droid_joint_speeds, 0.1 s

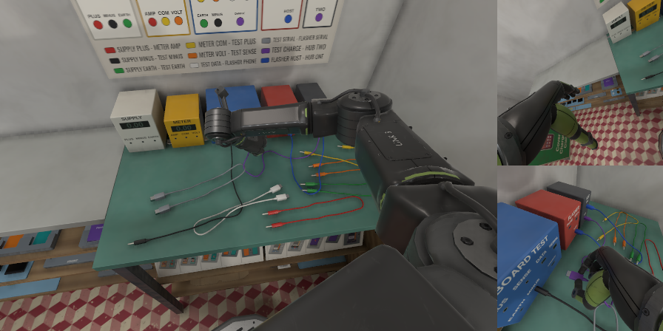R joints 75 38 -92 90 -134 102 -10, 552 -293 55, 45 -4 -89, -29 -95 -10, 4, tips 18 32 108, 18 57 111, 7 45 63, -10 43 56, -22 42 51. L joints 110 96 -85 142 82 -81 46, 332 327 258, 0 0 -100, -100 0 0, 96, tips 15 12 123, 21 -106 124, 4 -106 125, -13 -107 122, -28 -104 102. Torso joints 459. Base. Head -29 50. Camera 90 -37 574, 57 -32 -76, -49 -87 0

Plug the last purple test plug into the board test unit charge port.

[-0.10, -0.17, -0.04, -0.56, 0.00, -0.20, -0.14, 1.00, 0.000, 0.000, 0.000, 0.000, 0.000, 0.000, 0.000, 0.000, 0.000, 0.000, 0.000, 0.000, 0.000, 0.000, 0.000, 0.00, 0.00, 0.00, -0.01, 0.00, 0.00, -0.01, 0.00, 0.000, 0.000, 0.000, 0.000, 0.000, 0.000, 0.000, 0.000, 0.000, 0.000, 0.000, 0.000, 0.000, 0.000, 0.000, 0.000, 0.000, 0.000, 0.00, 0.00, 0.00]
